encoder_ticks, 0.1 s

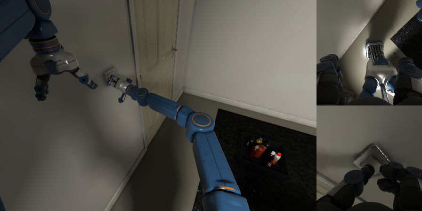R joints 25 83 71 62 -16 -6 -120, 802 -29 1177, 87 50 0, -35 61 71, 6, tips 0 -1 114, 15 28 95, -15 27 96. L joints -23 32 -4 52 -17 103 107, 503 119 1360, 0 0 -100, 0 -100 0, 115, tips 0 72 116, 15 -71 117, -15 -71 117. Torso joints 266. Camera 61 -27 1609, 71 -24 -66, -32 -95 0
2338,2997,2861,2757,1863,1976,677,6,0,-1,114,15,28,95,-15,27,96,1787,2408,2007,2635,1850,3221,3262,115,0,72,116,15,-71,117,-15,-71,117,266

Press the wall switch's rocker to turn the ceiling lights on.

2326,3004,2864,2733,1859,1985,677,6,0,-1,114,15,28,95,-15,27,96,1787,2409,2007,2635,1850,3221,3262,115,0,72,116,15,-71,117,-15,-71,117,266
